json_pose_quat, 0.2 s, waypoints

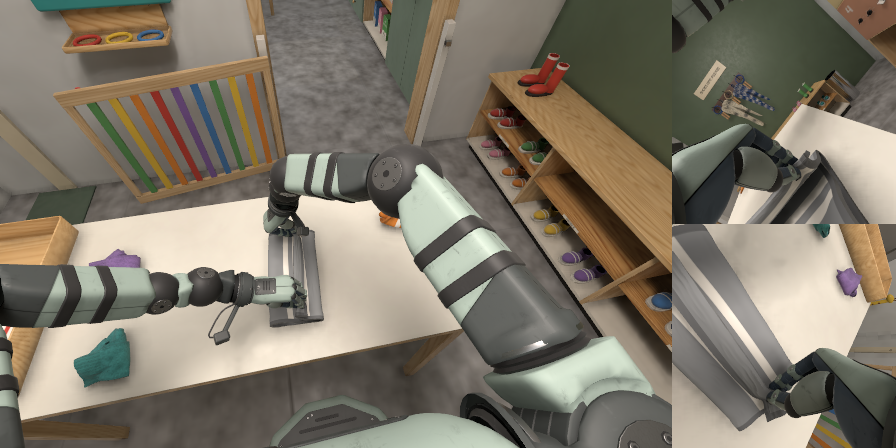R 574 9 58, 16 -42 -89, 13 90 -41, 0, tips 13 31 105, 18 42 105, 6 43 106, -10 39 102. L 381 14 59, -2 -43 -90, 6 90 -43, 0, tips 12 -31 105, 18 -44 106, 4 -42 106, -10 -38 102. Base. Head -12 54. Camera 127 -13 690, 57 -12 -81, -21 -98 0
{"right": {"position": [0.574, 0.009, 0.058], "rotation": [0.090, 0.045, 0.972, -0.214], "gripper": 0.000, "thumb": [0.013, 0.031, 0.105], "index": [0.018, 0.042, 0.105], "middle": [0.006, 0.043, 0.106], "ring": [-0.010, 0.039, 0.102]}, "left": {"position": [0.381, 0.014, 0.059], "rotation": [0.002, -0.031, -0.975, 0.219], "gripper": 0.000, "thumb": [0.012, -0.031, 0.105], "index": [0.018, -0.044, 0.106], "middle": [0.004, -0.042, 0.106], "ring": [-0.010, -0.038, 0.102]}, "base": [0.000, 0.000, 0.000], "head": [-0.209, 0.941]}

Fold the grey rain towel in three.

{"right": {"position": [0.575, 0.016, 0.049], "rotation": [0.093, 0.045, 0.970, -0.219], "thumb": [0.016, 0.060, 0.089], "index": [0.016, 0.024, 0.097], "middle": [0.004, 0.033, 0.100]}, "left": {"position": [0.381, 0.020, 0.051], "rotation": [0.004, -0.031, -0.973, 0.228], "thumb": [0.017, -0.062, 0.089], "index": [0.016, -0.024, 0.097], "middle": [0.004, -0.034, 0.101]}}
